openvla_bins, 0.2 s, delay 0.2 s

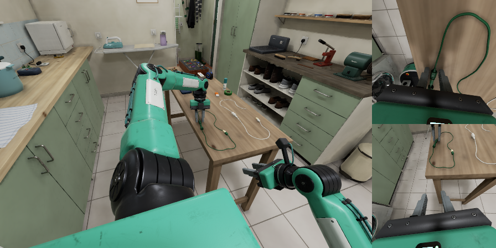R 233 160 567, -35 12 93, 89 -28 37, 36. L 82 -24 948, 2 92 38, 100 -5 6, 26. Camera 566, 0 -80 -60

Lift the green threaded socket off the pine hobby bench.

128 128 128 128 128 128 84 128 128 128 127 128 128 0
